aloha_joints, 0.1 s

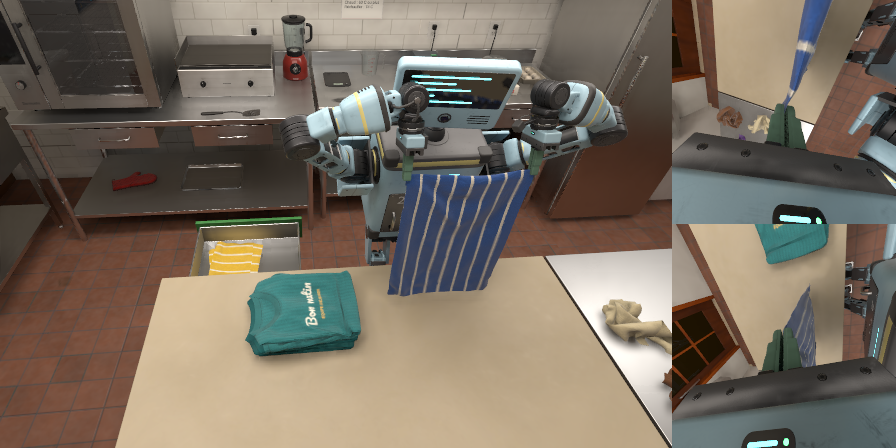R joints 153 37 -78 115 130 -106 -3, 273 -144 1359, 26 -1 -97, -97 1 -26, 2. L joints 159 51 -85 118 -49 109 -16, 275 224 1359, 25 1 -97, -97 1 -25, 2. Torso joints 490. Base. Camera 1169 -465 2004, -74 11 -67, 12 99 3
[2.778, 0.889, -1.476, 2.052, -0.851, 1.904, -0.271, 0.02, 2.678, 0.653, -1.354, 2.004, 2.272, -1.857, -0.049, 0.02, 0.490, 0.000, 0.000, 0.000]

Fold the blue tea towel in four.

[2.756, 0.889, -1.484, 2.054, -0.875, 1.893, -0.280, 0.00, 2.658, 0.656, -1.362, 2.009, 2.249, -1.849, -0.059, 0.00, 0.489, 0.000, 0.000, 0.000]
